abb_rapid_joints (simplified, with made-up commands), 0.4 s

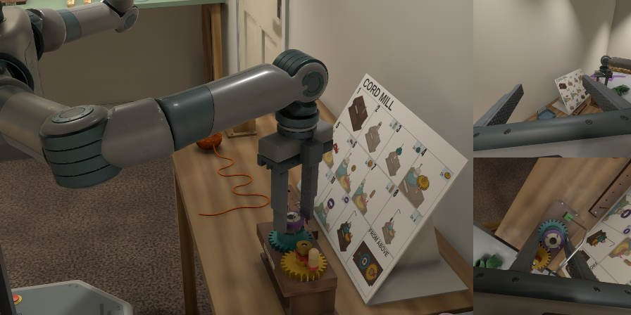R joints 111 67 -102 84 -82 98 -102, 584 -558 139, -1 1 -100, 88 48 0, 54. L joints 73 53 -16 139 -102 67 45, 499 158 469, 68 -73 -7, -72 -68 12, 128. Torso joints 571. Base. Camera 320 -1430 727, 17 87 -46, 98 -20 -2
T_ROB_R: MoveAbsJ [110.8,67.3,-102.1,84.0,-82.2,98.2,-102.3], v10, fine, tool0;
T_ROB_R: g_MoveTo 53.7;
T_ROB_L: MoveAbsJ [73.3,52.8,-16.4,139.0,-101.6,66.6,45.3], v10, fine, tool0;
T_ROB_L: g_MoveTo 128.0;
Set_torso [570.8];
Set_base [0.0,0.0,0.0];

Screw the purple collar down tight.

T_ROB_R: MoveAbsJ [110.9,67.4,-102.1,84.1,-82.1,98.2,-97.8], v10, fine, tool0;
T_ROB_R: g_MoveTo 38.7;
